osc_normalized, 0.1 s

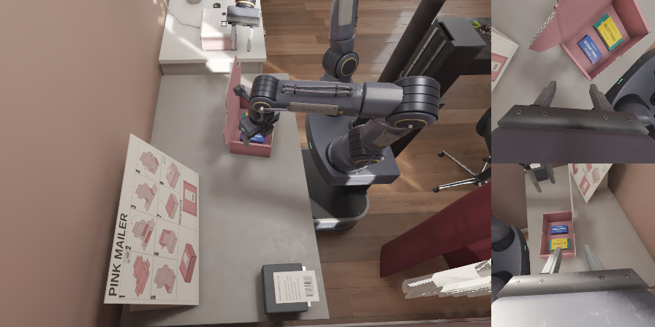R 461 -143 257, 13 70 -70, 98 -18 0, 44. L 425 190 186, 4 -18 -98, -82 -57 7, 66. Base. Camera 484 699 878, -3 -51 -86, -100 4 1

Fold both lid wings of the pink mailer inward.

[0.015, 0.067, -0.069, 0.000, 0.000, 0.000, 0.19, 0.107, 0.035, 0.055, -0.044, -0.036, -0.173, -0.19, 0.000, 0.000, 0.000]
